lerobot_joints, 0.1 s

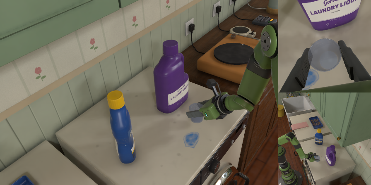R joints 0 41 123 -40 -47 -152, 477 124 65, 59 52 -62, 66 -75 0, 57. Camera -235 292 735, 79 3 -61, -5 -99 -11
{"j1.pos": -0.3, "j2.pos": 40.8, "j3.pos": 123.0, "j4.pos": -40.0, "j5.pos": -47.4, "j6.pos": -151.5, "grip.pos": 55}

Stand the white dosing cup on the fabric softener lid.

{"j1.pos": -1.9, "j2.pos": 32.7, "j3.pos": 123.7, "j4.pos": -48.9, "j5.pos": -42.6, "j6.pos": -143.1, "grip.pos": 47}
